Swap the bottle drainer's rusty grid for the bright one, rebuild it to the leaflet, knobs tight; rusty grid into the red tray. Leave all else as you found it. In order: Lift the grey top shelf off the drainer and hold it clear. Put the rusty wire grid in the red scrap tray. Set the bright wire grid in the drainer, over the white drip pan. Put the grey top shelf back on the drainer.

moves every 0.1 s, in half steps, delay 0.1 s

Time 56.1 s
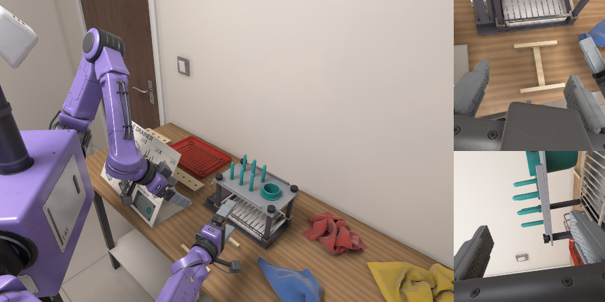C533 R513660403548501588499600499094e468618283 L474650414558575531548499412094e418556458

hold
hold
hold
hold
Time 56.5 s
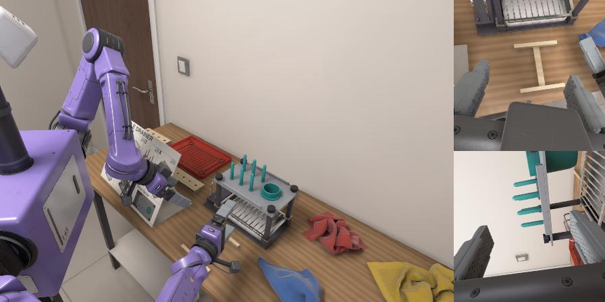C533 R513660402548501588499600499094e468618283 L474650414558575531548499412094e418556458

hold
hold
hold
hold
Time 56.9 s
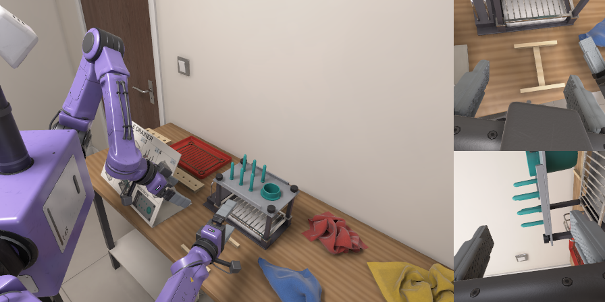C533 R513660403548501588499600499094e468618283 L474650414558575531548499412094e418556458

done
